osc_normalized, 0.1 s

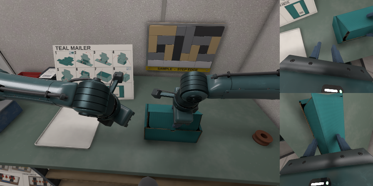R 457 -111 998, 37 0 -93, 93 -3 37, 63. L 421 81 1034, 54 -14 -83, -46 -88 -15, 35. Base. Camera 114 5 1384, 77 4 -63, 5 -100 0

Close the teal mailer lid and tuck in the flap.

[-0.027, -0.001, -0.012, 0.007, 0.130, 0.001, -0.38, 0.030, 0.047, 0.035, 0.068, 0.164, -0.075, 0.36, 0.000, 0.000, 0.000]
